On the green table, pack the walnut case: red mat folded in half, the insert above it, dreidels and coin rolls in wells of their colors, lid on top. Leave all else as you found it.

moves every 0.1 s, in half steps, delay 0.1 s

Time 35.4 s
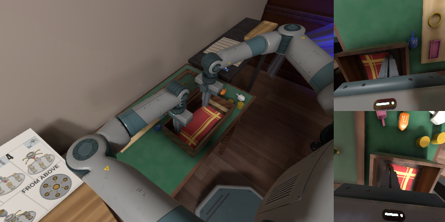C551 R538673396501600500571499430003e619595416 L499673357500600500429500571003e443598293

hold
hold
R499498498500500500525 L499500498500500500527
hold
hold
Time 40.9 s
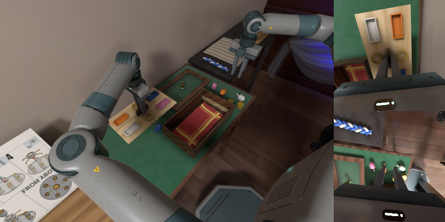C551 R581647425500600500571500430028e664588407 L460649375500600500429500570012e441586291

L641484486499500494500
L643492485
L643496485497500495500
L643496485e536498544
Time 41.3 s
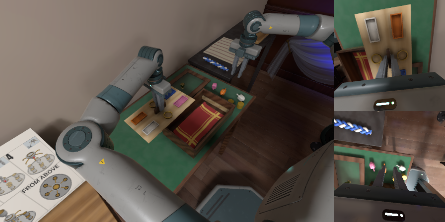C551 R581647425500600500571500430028e664588407 L482646373502600500429502570012e445584295

L643498485497500495500e544494551
L643498485
L641502486500500496500
L638504485
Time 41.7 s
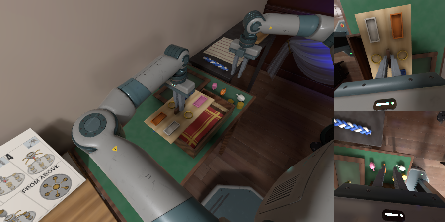C551 R581647425500600500571500430028e664588407 L505647371504600498429504570012e451583302

L621510488
L594516489
L564516492
hold
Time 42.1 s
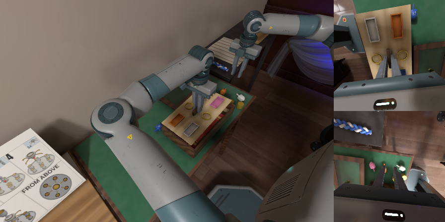C551 R581647425500600500571500430028e664588407 L524649370505600498429504570012e459583310

hold
hold
hold
L501506497499500498500
L502512499
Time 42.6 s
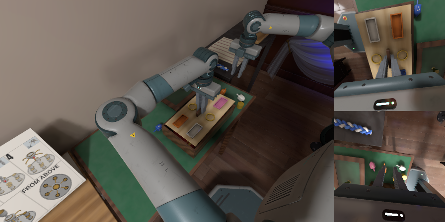C551 R581647425500600500571500430028e664588407 L527650369505600499429505570012e461584312

L499518498
L497516499
L494514497
L492510498
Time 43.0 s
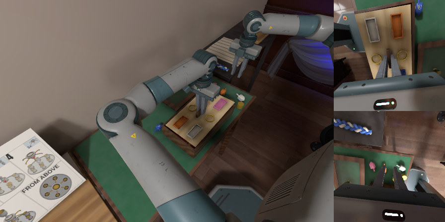C551 R581647425500600500571500430028e664588407 L527653369506600498429506570012e461586312

L492512498
L495516498
L498522497501500502500
L501526497502500503500
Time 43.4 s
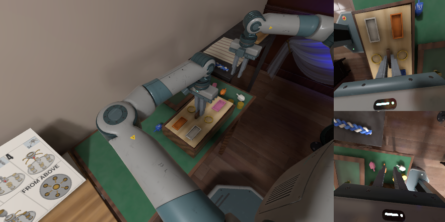C551 R581647425500600500571500430028e664588407 L525655369506600498429506570012e460588312

L503532496503500505500e506510506
L503534496504500507500
L503534496502500508500
L503530496502500508500
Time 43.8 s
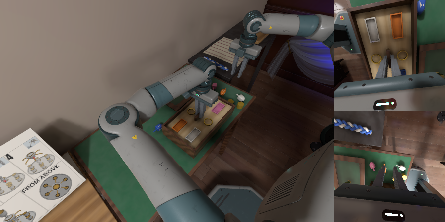C551 R581647425500600500571500430028e664588407 L526660369503600499429503570012e461590313

L503522496
L501516497
L501510497
L499508498
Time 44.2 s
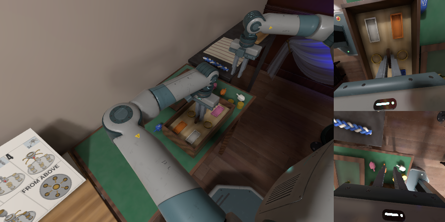C551 R581647425500600500571500430028e664588407 L526665369500600500429500570012e462591314

hold
hold
R501498497500500500514 L499502498500500500530
hold
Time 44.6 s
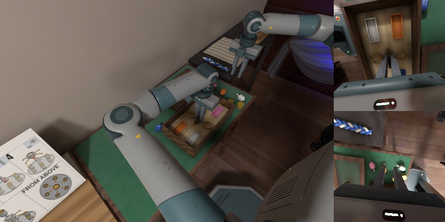C551 R581647425500600500571500430028e664588407 L526666369500600500429500570012e462592314

hold
hold
R496498497 L500494496
R480502504 L499478494
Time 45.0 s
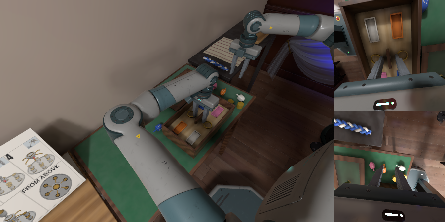C551 R581647425500600500571500430042e664588407 L526666369500600500429500570042e462592314

R459508513500498500500 L493456488
R429518525500488500500 L476432472
R408532533500476500500 L456420454
R399550536503458501500 L434424434
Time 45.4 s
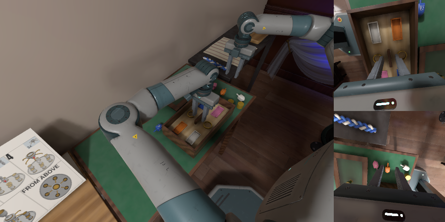C551 R574649428500600499574499432042e659588409 L524659367500600500429500570042e460589313

R403562536503448501500e403518527 L419440417e425464418
R429566525503456501500 L411458405e420472405
R456560515501472502500 L406474401
R481542506501486502500 L404484398
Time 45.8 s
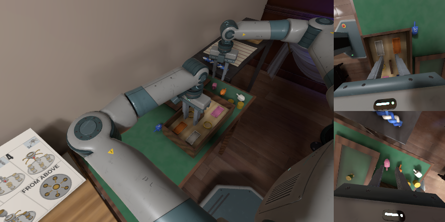C551 R560659434500600499588499452042e643590414 L511650355500600501429500570042e449583300

L404490398
L403492396
L402494397
L402496397
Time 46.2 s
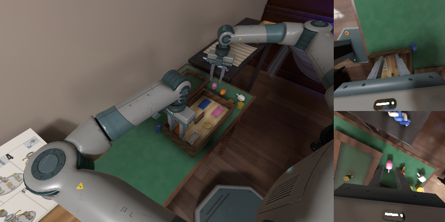C551 R558663434500600499590500456042e641593414 L496648339500600500429500570042e436582282

L402496399e450504365
L405496399
L408494405
L423494419
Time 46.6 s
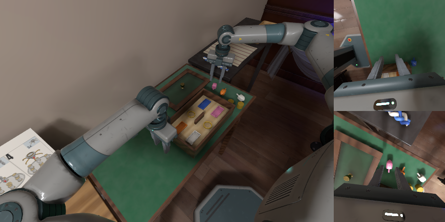C551 R558663434500600500590500456042e641593414 L480648323500600500429500570042e427583259

L441496439
R499498498 L465498462
hold
hold
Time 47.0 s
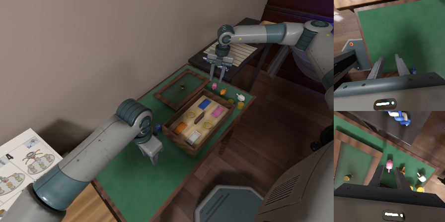C551 R558663434500600500590500456042e641593414 L471648313500600500429500570042e424585243

hold
L501498497
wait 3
L502498499
hold
hold
R502510499502496499500
R502524499502492499500
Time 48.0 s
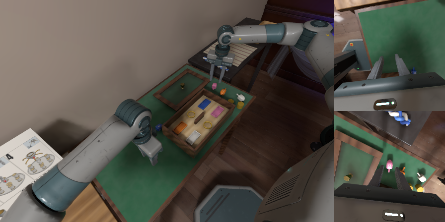C551 R558663434500600500590500456042e641593414 L470648313500600500429500570042e424584242

R502540499500490500500
R503548501500492500500
R503548501
R502542499
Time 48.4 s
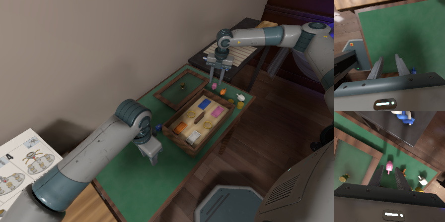C551 R558669435500600500591500460042e641595414 L470647313500600500429500570042e424584242

R501526497
hold
hold
hold
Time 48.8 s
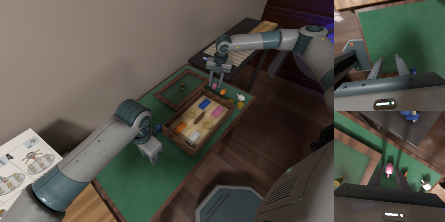C551 R558674435500600500592500460042e641598414 L470647313500600500429500570042e424584242

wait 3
R502498499
hold
hold
R502498499501500502460
R502498499501500502460
R502498499500500500472
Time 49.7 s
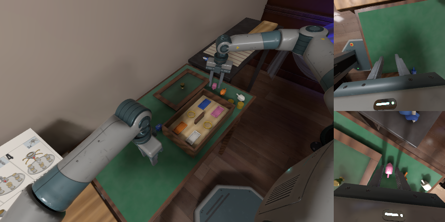C551 R559674435500600500592500460028e641598414 L470647313500600500429500570042e424584242

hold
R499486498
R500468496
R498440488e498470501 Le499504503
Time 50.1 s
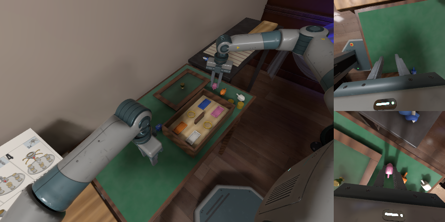C551 R559674435500600500592500460025e641598414 L470648313500600500429500570042e424584242

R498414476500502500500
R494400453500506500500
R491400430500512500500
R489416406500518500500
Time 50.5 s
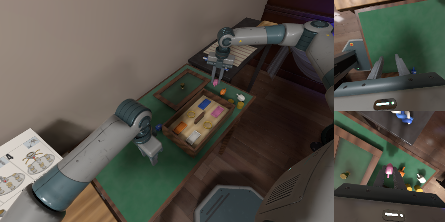C551 R558663432500600500591500459026e642592414 L470647313500600500429500570042e424585243

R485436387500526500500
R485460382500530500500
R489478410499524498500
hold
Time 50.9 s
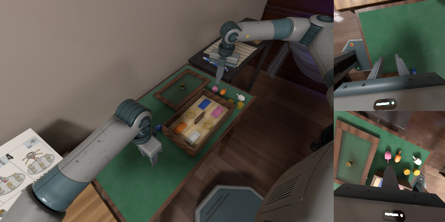C551 R556652416499600501586501448000e641588414 L470647313500600500429500570042e424585243

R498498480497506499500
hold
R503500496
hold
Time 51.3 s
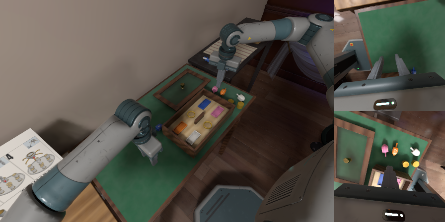C551 R555651410500600501582500443000e640587414 L470648313500600500429500570042e424585243

R502498499500500500540
R501508513500496500540
R501522534500492500540
R501542564500482500519
